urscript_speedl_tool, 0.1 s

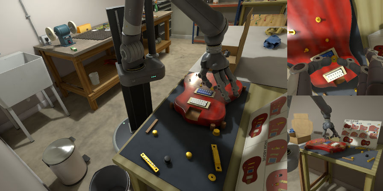R 280 440 629, 8 99 -12, 47 -14 -87, 14, tips 0 -22 158, 30 95 176, 0 15 160, -30 101 174. Base. Camera 1386, -7 58 81, 99 11 0

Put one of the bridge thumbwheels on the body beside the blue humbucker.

speedl(in_tool([0.146, -0.054, 0.023, 0.25, -0.03, -0.08]), a=5)
rq_move(255)
set_thumb([0.000, 0.000, 0.000])
set_index([0.000, 0.000, 0.000])
set_middle([0.000, 0.000, 0.000])
set_ring([0.000, 0.000, 0.000])
set_base([0.000, 0.000, 0.00])
